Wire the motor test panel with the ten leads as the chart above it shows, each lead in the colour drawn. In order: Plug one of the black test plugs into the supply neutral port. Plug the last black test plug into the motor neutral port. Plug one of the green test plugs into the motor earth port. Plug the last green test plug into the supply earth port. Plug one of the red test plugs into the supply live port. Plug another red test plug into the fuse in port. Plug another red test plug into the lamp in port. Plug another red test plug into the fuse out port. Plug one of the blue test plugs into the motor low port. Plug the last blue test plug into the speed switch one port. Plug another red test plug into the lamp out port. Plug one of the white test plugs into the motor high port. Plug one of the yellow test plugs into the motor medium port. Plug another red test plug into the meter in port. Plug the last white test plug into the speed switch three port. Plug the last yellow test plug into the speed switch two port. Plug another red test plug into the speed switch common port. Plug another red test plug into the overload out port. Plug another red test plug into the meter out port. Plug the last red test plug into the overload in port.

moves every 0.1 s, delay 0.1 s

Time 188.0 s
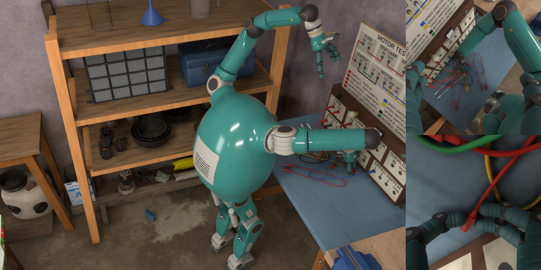C542 R696841565532595496540490591012t500483630i512515630m488510631e667738511 L631688567548585478440513421126t500575645i512426647m488426647e561674630

Rt500502500i500495501m500495500
Rt500499499m500500499
Ri500495500
Rt500500499i500495500m500501499
Ri500495500
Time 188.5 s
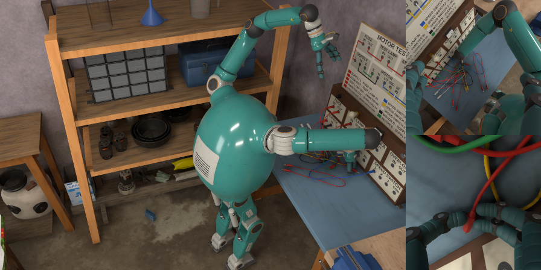C542 R696841565532595496540490591008t500484630i512510630m488507630e667738511 L631688567548585478440513421126t500575645i512426647m488426647e561674630

Rt500504499i500499500m500498500
Rt500510495i500495497m500493496
Rt500516491i500490494m500488493
R500492499t500517489i500488493m500486491
R500473499
